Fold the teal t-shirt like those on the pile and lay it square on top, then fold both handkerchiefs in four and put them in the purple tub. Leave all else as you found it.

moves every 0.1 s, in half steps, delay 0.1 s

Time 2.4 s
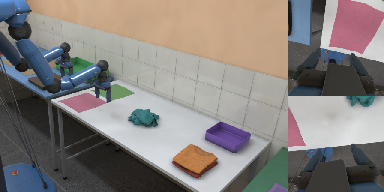C524 R445695669500600500579500438094e376661636 L364690747500600500579500438094e298656710

hold
B500498500
B502493500
B504486499
B506479499
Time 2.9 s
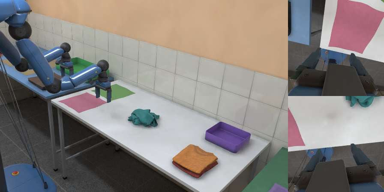C524 R446695668500600500579500438094e377661636 L365690747500600500579500438094e299656709

R506504497 B507472498
L506500497 B509465498
B510459498
B512454498
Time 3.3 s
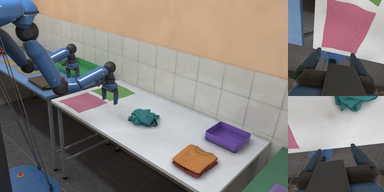C524 R459695662500600500578500438094e388661631 L379690741500600500578500438094e310656704

B513449498
B514445497
B515441497
B516438497
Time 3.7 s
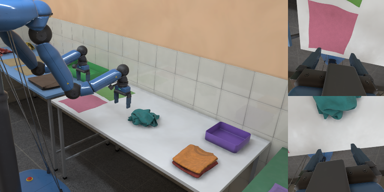C524 R481695651500600500578500437094e409661621 L402690730500600500578500437094e332656695

B517436497
B517434496
B517432496
B517432497
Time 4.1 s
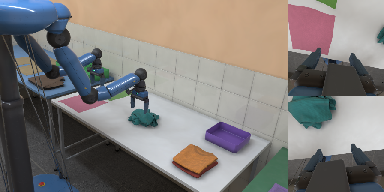C524 R509695637500600500577500436094e436661608 L430690717500600500577500437094e360656683

B518432497
B518433497
B517434497
B516437497
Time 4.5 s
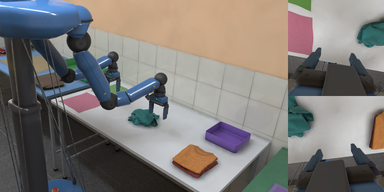C524 R538695622500600500576500435094e464661593 L460690703500600500577500436094e389656669

B515441497
B514445497
B513448497
B512453497
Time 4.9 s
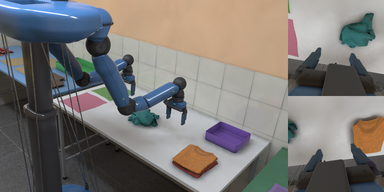C524 R560695610500600500576500435094e489661581 L483690692500600500576500435094e414656657

B511459498
B509465498
B508471499
B506477499
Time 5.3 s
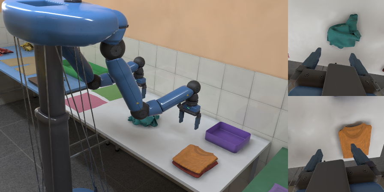C524 R579695599499600500575501434094e507661571 L503690682500600500576500435094e432656649

B504484499
B502491499
hold
hold
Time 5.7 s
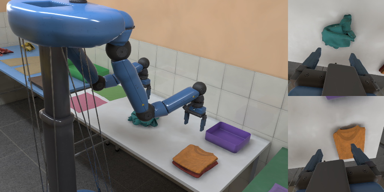C524 R585695596500600500575501434094e514661568 L508690679500600500575500434094e440656645

R492498512 L493500504
R490498525501500499500 L491500505501500499496
R490500536503498497500 L491502505
R486500547504498496500 L488504505501500499491
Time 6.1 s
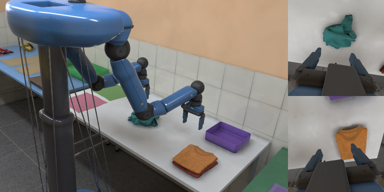C524 R583695600501600501575500434094e513661568 L506690680501600501575500434094e439656645

R481500560504498496500 L483506508501500499500
R476498572504498496500 L478506512503500497493
R473498578506498495500 L479506513
R472500576506498495500 L478510512503502497496
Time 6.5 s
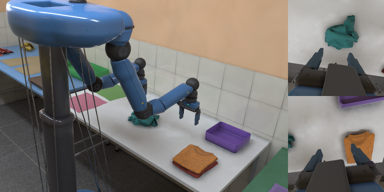C524 R579695614504600504576500436094e511661572 L503691682502600502575500434080e436658644

R472500574507498496500 L481510512
R474500572507498496500 L482512510503500497495
R472500574506498495500 L483512508503500497500
R471500575506498495500 L483512508503500497495
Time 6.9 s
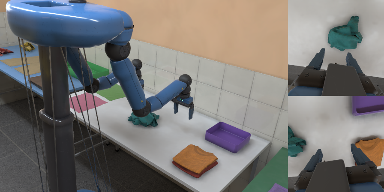C524 R572695631507599509577500437094e509660577 L499694684504600504575500434071e431660644

R469500573507498496500 L483514508503500497500
R469498573507498496500 L484516506503502497495
R466498573506498495500 L487516506503502497500
R465500572506498495500 L487516506503500497496
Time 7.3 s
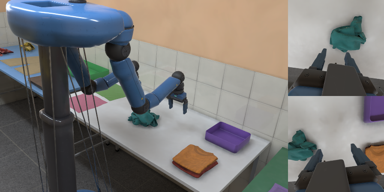C524 R566695648511599513578500438094e507659582 L495697686506600506574500433061e427662642

R467502571506496497500 L487516504
R465506569504496499496 L487518501499500501496
R462512569501496499500 L489520502497500503500
R464518568501496499493 L489522502496500504496
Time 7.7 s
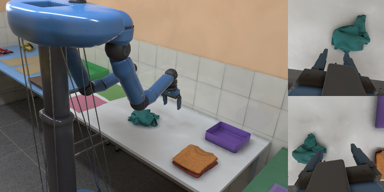C524 R558696663513598516580500439094e506657589 L492701687506600506574499433053e424663641

R464524565 L490522501
R466528563500498500500 L490524501497500503496
R464532562500496500500 L489526499496500504500
R463534560501496501495 L490526498496500504496
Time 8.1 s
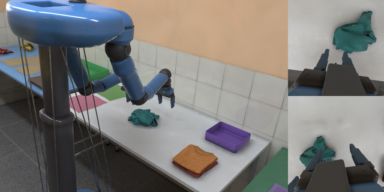C524 R550702678513598516581499441087e504653597 L490707687504600503574499433045e423664641

R463538558 L492526500
R466538555501496499500 L492526500497500503500
R469534547 L493524498
R473528538 L497520497499500501497
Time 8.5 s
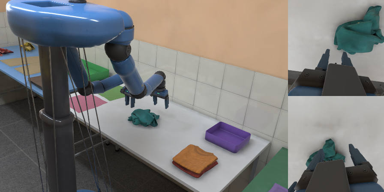C524 R542711690512598517582499443082e503648606 L488713687501600501575499433041e422664641

R480522529501498501500 L497514497499500501500
R488514519501498501497 L499510499499500501500
R494506511
R497502503500500500497
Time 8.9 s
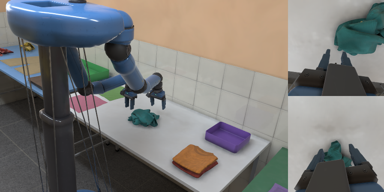C524 R538715696512598517583500444082e503643613 L488716687500600500575500433038e422664641

R500498500500500500497
hold
hold
hold
hold
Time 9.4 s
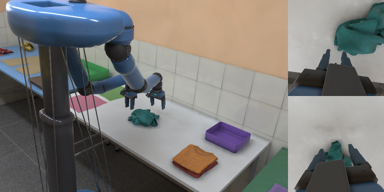C524 R538715696511598517583500444079e503642613 L488716687500600500575500433038e422664641

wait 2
R500500497
L501498499
hold
R500498500
hold
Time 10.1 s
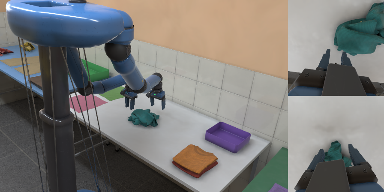C524 R538715696512598517583500444079e503643613 L488716687501600500575499433038e422664641

R500504500 L499504499
R500518500e500518500 L499518499e500518500
R500534500e499538499 L500534500e500536500
R500544500e500546500 L500544500e501544501
R501546501e499542501 L501546501e500542500
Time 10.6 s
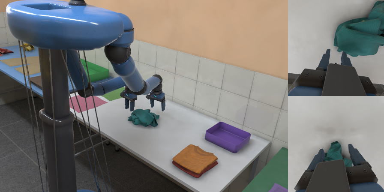C524 R538718696512598517583500444079e503646613 L488719686500600500575500433038e422668641

R500542500e500542500 L500544500e500542500
R499530499e499540499 L500530500e501538501
R499514499e499524499 L499512499e501520501
hold
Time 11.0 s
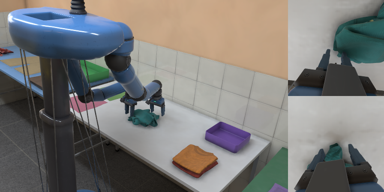C524 R538728696511598517583500444079e503656613 L488729686500600500575500433038e422677641

R500498500
hold
hold
R501512501 L503512500
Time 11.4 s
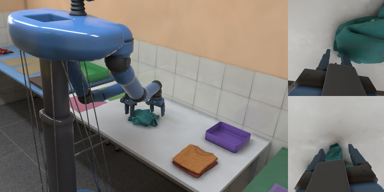C524 R538729696512598517583500444079e503656613 L488729686501600500575500433038e422677641

R501524501 L504524502
R503528500 L506528500501500501500
R503524500 L506524500
R500514500 L503514500
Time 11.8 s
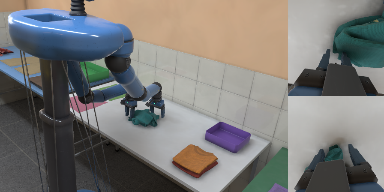C524 R539733697512598517583500444079e504654615 L489734687500600500575500433038e423677641

R500504500 L500508500
hold
hold
hold
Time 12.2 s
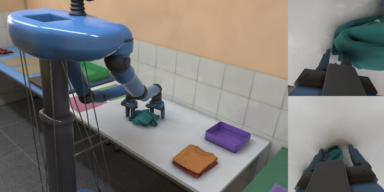C524 R539735696512598517583500444079e504654615 L489735687500600500574500433038e423677641

hold
hold
R501502501
hold
hold
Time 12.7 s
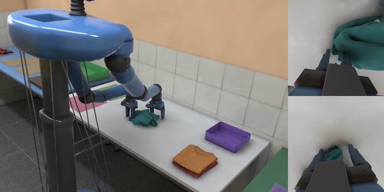C524 R539735696512598517583500444079e504653616 L489735687501600500574500433038e423677641

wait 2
L499506499
R501502501 L497504500
R501504501 L499504501
L500502500
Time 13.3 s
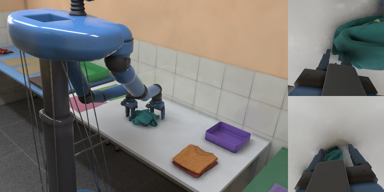C524 R539735697512598517583500444079e504653616 L489734687501600500574500433038e423677641

R500502500
hold
R500502500
hold
hold
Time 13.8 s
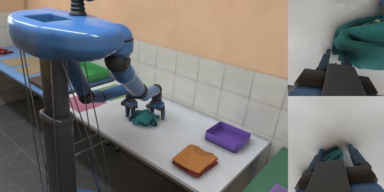C524 R539736697512598517583500444079e504653616 L489734687500600500574500433038e423677641

R501502501500500500488 L500502500499500501494
hold
hold
hold
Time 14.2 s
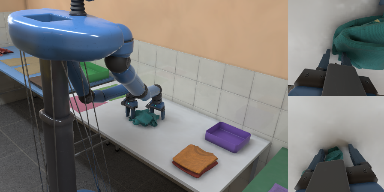C524 R539736697512598517583500444079e505652617 L489734687500600500574500433038e424677642

hold
L497502500501500501500
R500502500500500500486 L497502500501500501493
hold
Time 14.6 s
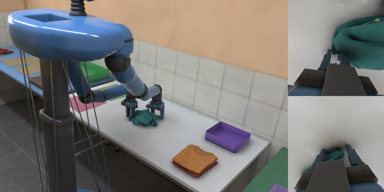C524 R539736697511598517583500444067e505652617 L490734686500600500574500433032e423677641

R500502500500500500486 L499502501500500500493
hold
hold
L499504501
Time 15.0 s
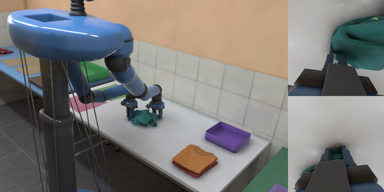C524 R539736697511598517583500444040e505652617 L489734686500600500574500433018e423677641

R500504500500500500487 L499504501501500501494
hold
hold
L499504501499500501500
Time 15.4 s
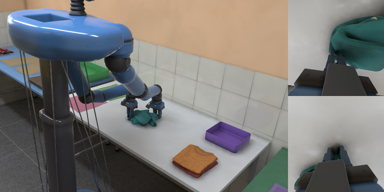C524 R539736697511598517583500444027e505652617 L489734686500600501574500433012e423677641

R500504500500500500490 L499504501499500501496
R500504500501500499490
R500504500500500500495 L499504501500500500497
hold
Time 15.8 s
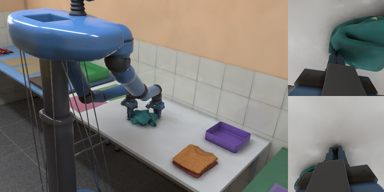C524 R539736697512598518583500444014e504652616 L489734687500600500574500433002e423677641

R500502500499500499493 L499504501500500503495
R500504500499500499494
R501504501500500500500
L497504500500498500500
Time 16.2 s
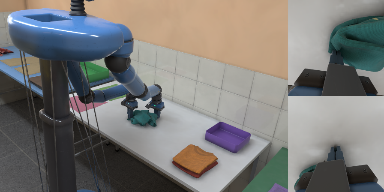C524 R539736697512598517583500444007e504652617 L489734686500600500574500433002e424677641

R501502501
L499504501
hold
hold
hold
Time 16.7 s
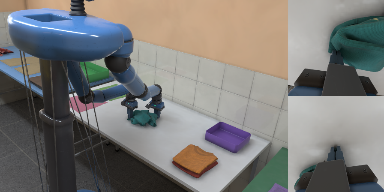C524 R539736697512598517583500444007e505652617 L489734686500600500574500433002e423677641

hold
hold
L499502501
hold
hold
hold
L499504501
hold
hold
hold
hold
hold
L499502501
hold
hold
hold
L500504500
hold
hold
hold
L499502501
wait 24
R501496499 L496494504500500500518
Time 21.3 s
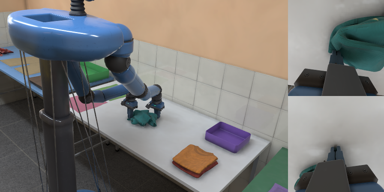C524 R539736697512598517583500444007e504652617 L489734686500600500574500433002e423677641

R501488499 L493484507500500500525
R502474496 L491472508501500499500
R503460494 L491460508504500496534
R505446490503502500500 L490456509504500496500
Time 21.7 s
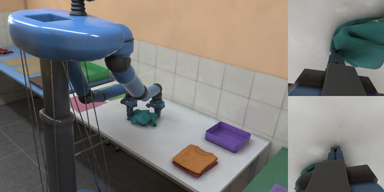C524 R539734696512598517583500444007e504655615 L488731688501600501574500433015e423677641

R509438486504506499500 L488458511504500496509
R515438484509514498500 L489466512507500496500
R518438481511522498500 L491474511507500496504
R520440477513526496500 L492478510504500496500
